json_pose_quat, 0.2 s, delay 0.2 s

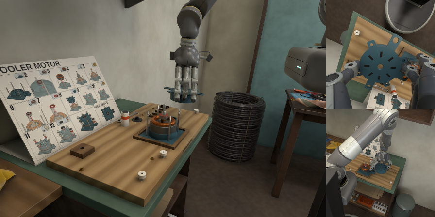R 482 -198 161, 0 0 -100, -30 95 0, 99, tips 0 -64 176, 30 99 175, 0 59 178, -30 100 174. Camera 305 635 379, 28 -90 -34, -95 -32 6
{"arm": {"position": [0.482, -0.198, 0.161], "rotation": [0.001, -0.153, 0.988, -0.002], "gripper": 0.099, "thumb": [0.000, -0.064, 0.176], "index": [0.030, 0.099, 0.175], "middle": [0.000, 0.059, 0.178], "ring": [-0.030, 0.100, 0.174]}}

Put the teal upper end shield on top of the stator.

{"arm": {"position": [0.497, -0.114, 0.198], "rotation": [-0.001, -0.153, 0.988, 0.000], "gripper": 0.085, "thumb": [0.000, -0.051, 0.176], "index": [0.030, 0.094, 0.176], "middle": [0.000, 0.038, 0.177], "ring": [-0.030, 0.098, 0.175]}}
